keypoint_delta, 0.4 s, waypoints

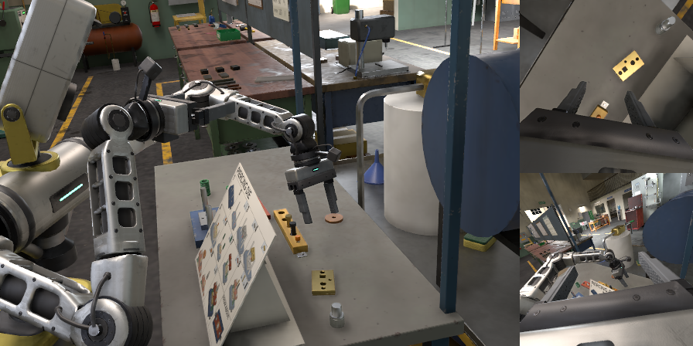R -122 227 939, 60 7 80, 80 4 -60, 110. L 95 568 1153, 18 95 -27, -83 0 -56, 70. Base. Camera 703, -3 37 93, 100 9 0

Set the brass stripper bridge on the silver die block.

R500500500500500500500500500 L515560418447512574476511501 B500500500
